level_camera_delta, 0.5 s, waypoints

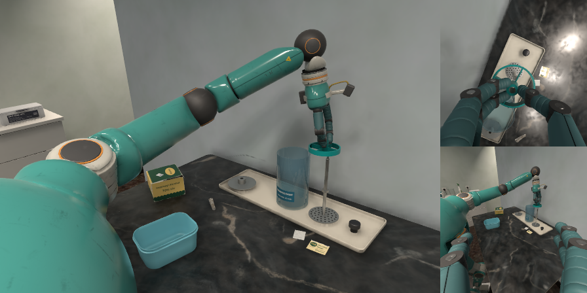R 192 148 102, -25 22 94, 97 -2 26, 126, tips 0 -75 146, 12 74 147, -12 74 147. L 249 276 705, 18 98 -7, -41 2 -91, 8, tips 0 14 144, 12 -12 146, -12 -12 146. Base. Camera 508, -2 37 93, 100 6 0

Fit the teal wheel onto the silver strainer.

R500500500 L508511492504500499492t500489495i500510496m500508497 B500500500
